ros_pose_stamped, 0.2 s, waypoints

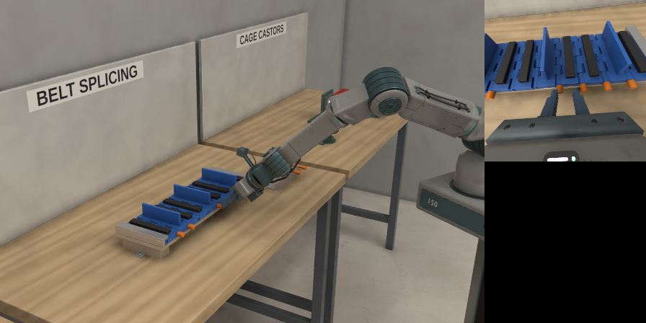R 635 -431 69, 34 -63 -70, -88 -47 0, 28. Base. Camera 1429 899 802, -50 -79 -36, -85 53 0
pose: {position: {x: 0.6355, y: -0.4313, z: 0.0695}, orientation: {x: 0.791, y: -0.473, z: 0.333, w: 0.201}}
gripper: {position: 0.0281}
base: {forward: 0.0000, left: 0.0000, turn_left: 0.000}

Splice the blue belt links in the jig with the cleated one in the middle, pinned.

pose: {position: {x: 0.5866, y: -0.4456, z: 0.0756}, orientation: {x: 0.791, y: -0.473, z: 0.332, w: 0.201}}
